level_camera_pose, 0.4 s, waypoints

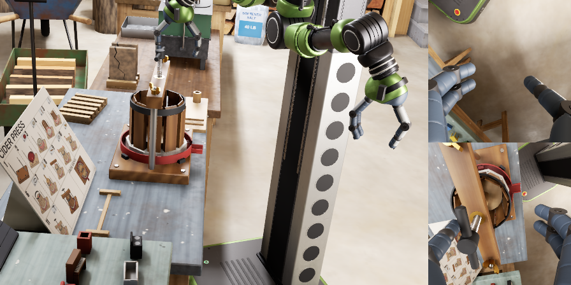R -64 545 1710, 4 100 -1, 99 -4 -10, 96, tips 0 -60 145, 12 53 147, -12 53 147. L 411 544 1188, 0 100 0, 84 0 -54, 63, tips 0 41 145, 12 -39 146, -12 -39 146. Base. Camera 905, 4 44 90, 100 -8 0
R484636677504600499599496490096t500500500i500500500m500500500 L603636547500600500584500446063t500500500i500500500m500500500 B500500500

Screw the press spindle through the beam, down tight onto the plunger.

R485636678504600500599496490078t500533499
